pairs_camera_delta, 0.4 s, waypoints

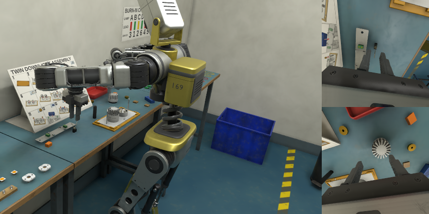R -275 -104 1772, -13 92 38, 48 -28 83, 70. L -398 45 1409, -13 92 38, 88 28 -38, 24. Base. Camera 713, 13 -91 -38

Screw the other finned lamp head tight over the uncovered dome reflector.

R: position x=-6 y=+4 z=+31 rotation rx=+1.5 ry=-8.8 rz=-3.7 | L: position x=+0 y=+0 z=-1 rotation rx=+0.0 ry=+0.1 rz=+0.0 | base forward=+0 left=+0 turn_left=+0.0
